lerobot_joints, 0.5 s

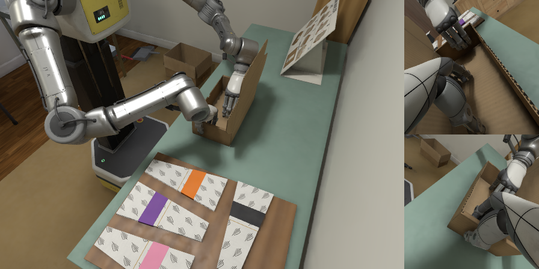R joints 38 40 -40 102 77 -76 -40, 589 -145 840, 0 -6 -100, 1 100 -6, 5, tips 17 41 133, 24 62 135, 7 63 135, -12 63 132. L joints 45 33 -51 93 74 -62 -32, 624 46 817, 1 -1 -100, -10 99 -1, 99, tips 9 7 133, 25 -108 135, 6 -110 135, -11 -109 132. Torso joints 752. Base. Camera 853 -688 1525, -29 58 -76, 90 44 0
{"right_j1.pos": 37.5, "right_j2.pos": 39.9, "right_j3.pos": -39.6, "right_j4.pos": 102.3, "right_j5.pos": 76.7, "right_j6.pos": -75.6, "right_j7.pos": -39.6, "right_grip.pos": 5, "right_thumb_x.pos": 17.1, "right_thumb_y.pos": 41.3, "right_thumb_z.pos": 133.3, "right_index_x.pos": 24.2, "right_index_y.pos": 61.8, "right_index_z.pos": 134.7, "right_middle_x.pos": 6.9, "right_middle_y.pos": 63.4, "right_middle_z.pos": 134.6, "right_ring_x.pos": -11.6, "right_ring_y.pos": 62.9, "right_ring_z.pos": 131.7, "left_j1.pos": 45.2, "left_j2.pos": 32.5, "left_j3.pos": -51.1, "left_j4.pos": 92.8, "left_j5.pos": 73.9, "left_j6.pos": -62.0, "left_j7.pos": -32.2, "left_grip.pos": 96, "left_thumb_x.pos": 9.3, "left_thumb_y.pos": 6.8, "left_thumb_z.pos": 133.3, "left_index_x.pos": 25.2, "left_index_y.pos": -108.3, "left_index_z.pos": 135.4, "left_middle_x.pos": 6.4, "left_middle_y.pos": -109.5, "left_middle_z.pos": 134.6, "left_ring_x.pos": -11.1, "left_ring_y.pos": -108.7, "left_ring_z.pos": 131.7, "t1.pos": 751.9, "forward.pos": 0.0, "left.pos": 0.0, "turn_left.pos": 0.0}

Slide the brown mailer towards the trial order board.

{"right_j1.pos": 37.4, "right_j2.pos": 40.1, "right_j3.pos": -39.6, "right_j4.pos": 103.2, "right_j5.pos": 76.4, "right_j6.pos": -75.7, "right_j7.pos": -38.9, "right_grip.pos": 0, "right_thumb_x.pos": 17.1, "right_thumb_y.pos": 59.5, "right_thumb_z.pos": 126.2, "right_index_x.pos": 22.7, "right_index_y.pos": 51.0, "right_index_z.pos": 130.7, "right_middle_x.pos": 6.3, "right_middle_y.pos": 61.3, "right_middle_z.pos": 133.5, "right_ring_x.pos": -11.5, "right_ring_y.pos": 59.3, "right_ring_z.pos": 130.4, "left_j1.pos": 45.2, "left_j2.pos": 32.6, "left_j3.pos": -51.5, "left_j4.pos": 93.2, "left_j5.pos": 73.1, "left_j6.pos": -62.4, "left_j7.pos": -31.2, "left_grip.pos": 96, "left_thumb_x.pos": 9.1, "left_thumb_y.pos": 6.5, "left_thumb_z.pos": 133.4, "left_index_x.pos": 25.1, "left_index_y.pos": -107.6, "left_index_z.pos": 135.4, "left_middle_x.pos": 5.4, "left_middle_y.pos": -109.5, "left_middle_z.pos": 135.6, "left_ring_x.pos": -11.0, "left_ring_y.pos": -108.6, "left_ring_z.pos": 131.7, "t1.pos": 751.6, "forward.pos": 77.6, "left.pos": -52.6, "turn_left.pos": 0.0}
